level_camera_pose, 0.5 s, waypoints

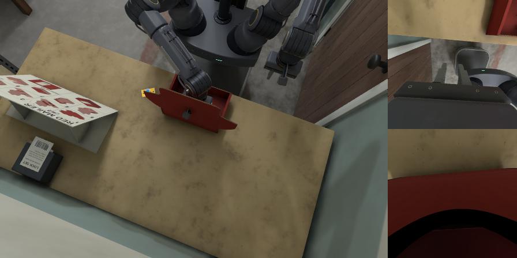R 15 1027 351, -2 100 -7, -94 0 35, 39. L 303 899 435, 0 100 0, -93 0 37, 28. Base. Camera 1049, 1 97 26, 100 -1 0
R504757338498600493406500535039 L576725359500600500407500537028 B500500500

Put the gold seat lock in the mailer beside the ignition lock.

R503735340
